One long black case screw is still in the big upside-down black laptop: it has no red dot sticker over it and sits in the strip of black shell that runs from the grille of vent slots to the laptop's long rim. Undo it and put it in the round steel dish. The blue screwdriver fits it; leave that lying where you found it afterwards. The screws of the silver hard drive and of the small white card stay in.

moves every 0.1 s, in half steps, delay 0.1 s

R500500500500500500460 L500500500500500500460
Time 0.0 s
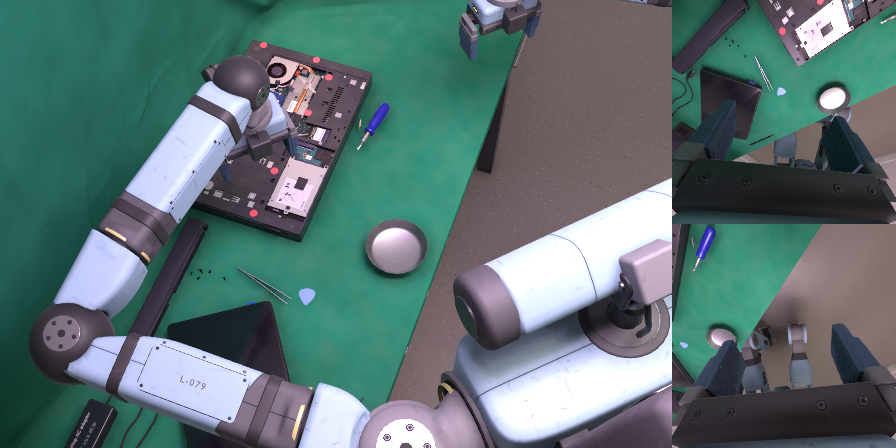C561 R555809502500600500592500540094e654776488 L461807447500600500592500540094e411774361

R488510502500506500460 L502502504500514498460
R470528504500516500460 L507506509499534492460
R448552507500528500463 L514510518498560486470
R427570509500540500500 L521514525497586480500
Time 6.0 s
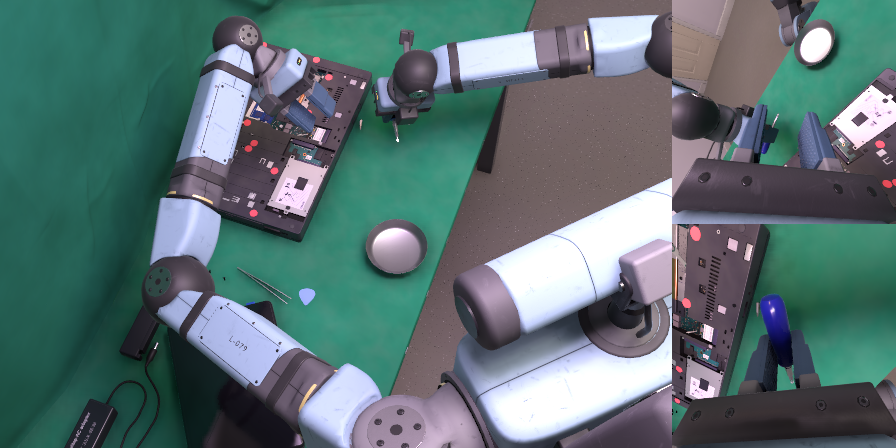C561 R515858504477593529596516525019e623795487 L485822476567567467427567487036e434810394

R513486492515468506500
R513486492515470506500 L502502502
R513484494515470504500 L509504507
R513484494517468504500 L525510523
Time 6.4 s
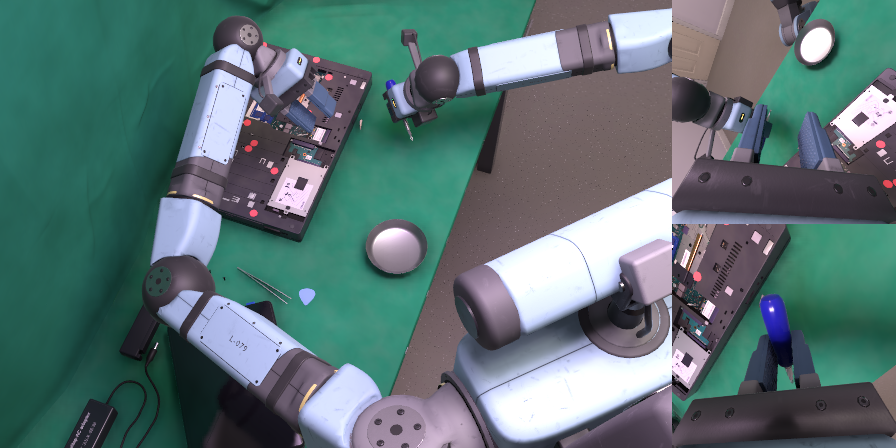C561 R518854502466588533586515549019e631793488 L485822476567567467427567487036e435810395

R513486492517468504500 L542518541
R513486492515468504500 L555524551e549496548
R513486492515468506500 L559526555
R513486492515470506500 L559524555
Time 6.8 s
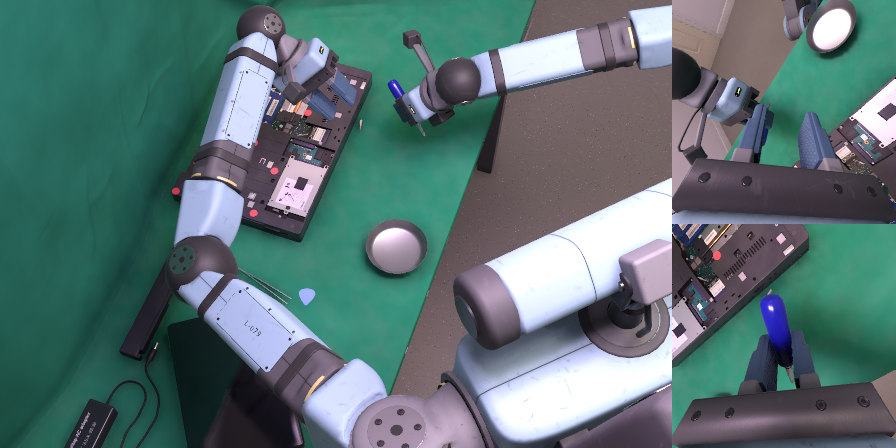C561 R520851500454582534570510570019e639791489 L496827487567567467427567487036e446810405

R513484492517470504500 L559524555
R513484492517468504500 L559526555
R513486490515470504500 L559524553
R511490493511476505500 L548520542e559486537
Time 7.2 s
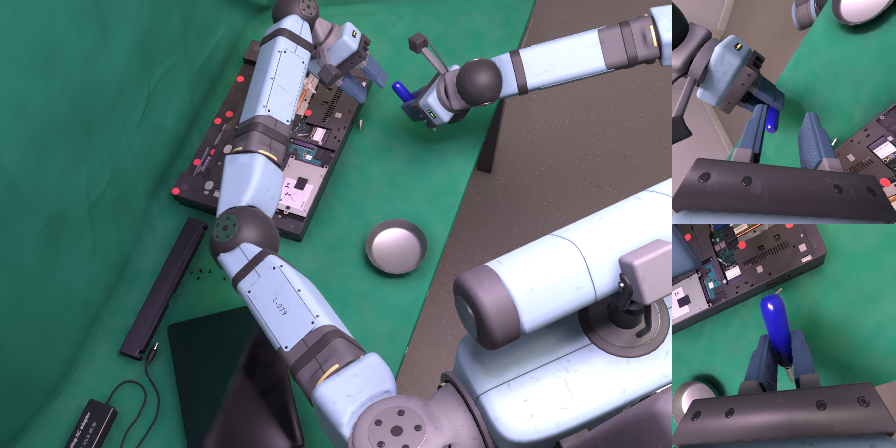C561 R523848498444576532552503586019e647788489 L509832499567566467427567487036e461809416

R507492495508482503500 L532514530
L514506516
hold
R500500500500500500500
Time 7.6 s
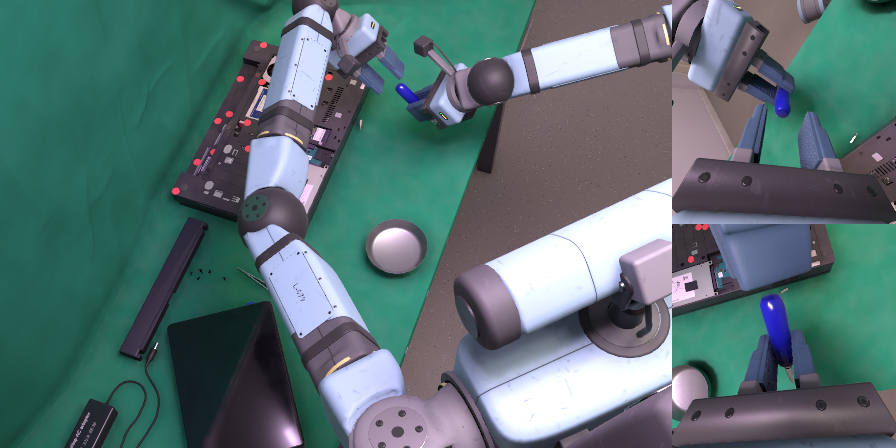C561 R524847498440574530545500590019e649787489 L514834503567567467427567487036e467807420

hold
L504502498
L513512494
L523524489
L527528487
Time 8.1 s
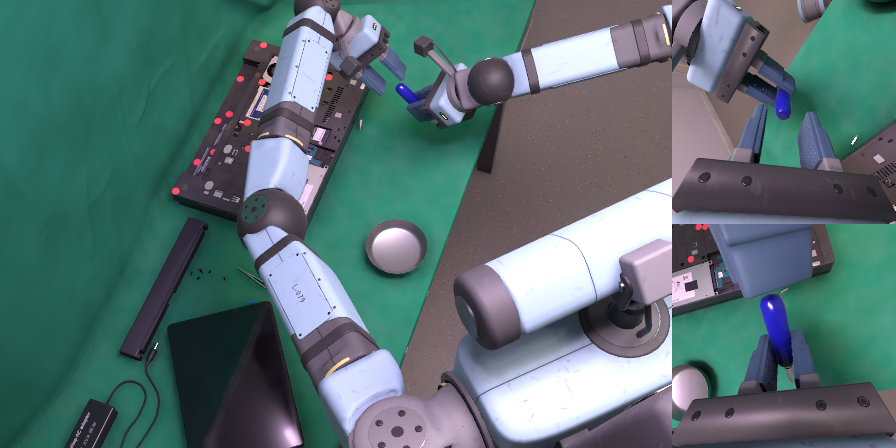C561 R524847498440574530544500590019e649787489 L516836502567567467427567487036e467809419

L527528487
L521520489
L513514492
L507508495
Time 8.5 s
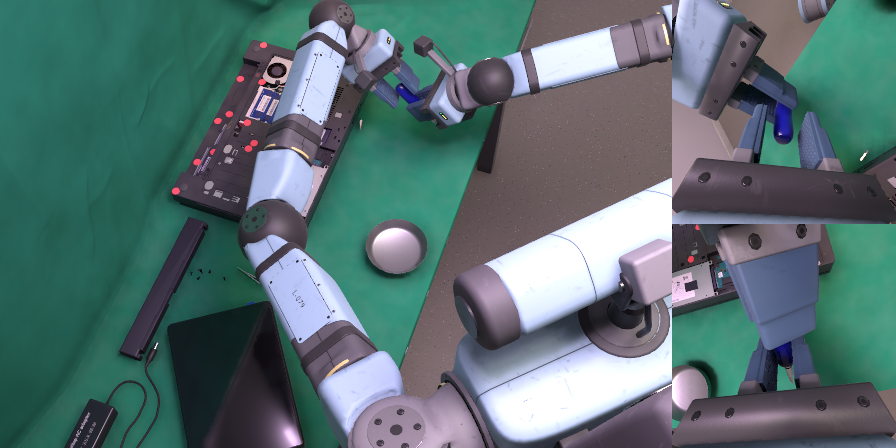C561 R524847498440574530544500590019e649787489 L521841500567567467427567488036e467813417

hold
L500500500
L500500500500500500464
hold
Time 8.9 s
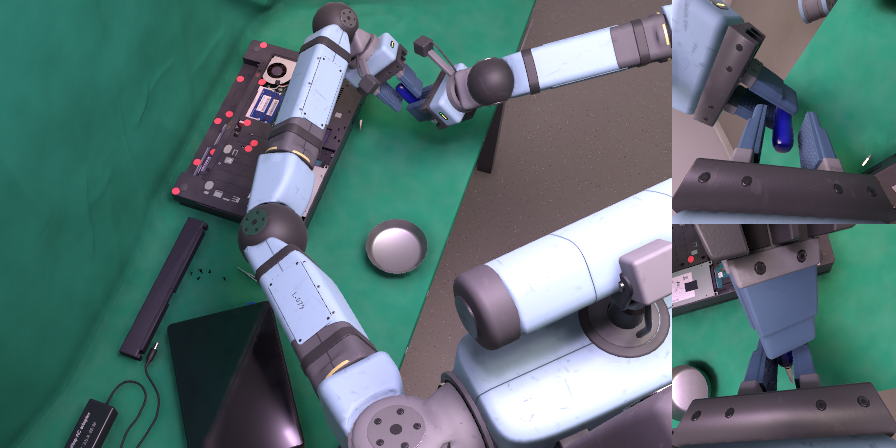C561 R524847498440574530545500590019e649787489 L521842499567567467427567487036e467814417

hold
hold
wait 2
R500498500500500500517
hold
